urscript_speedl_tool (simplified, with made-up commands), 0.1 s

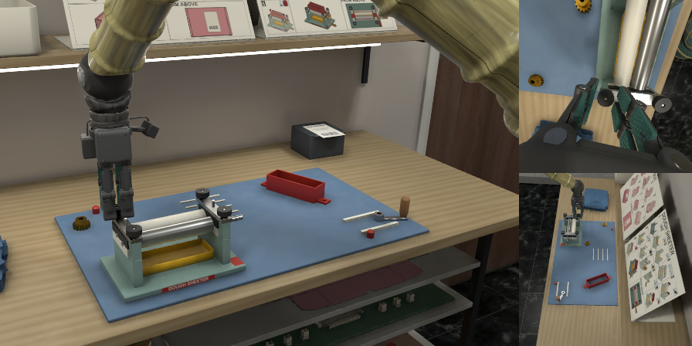R -241 425 918, 1 100 0, 35 0 -94, 35. Base. Camera 562, 1 37 93, 100 -3 0

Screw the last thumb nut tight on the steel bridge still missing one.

speedl(in_tool([0.000, 0.000, 0.000, 0.02, 0.00, -2.12]), a=5)
rq_move(176)
set_base([0.000, 0.000, 0.00])
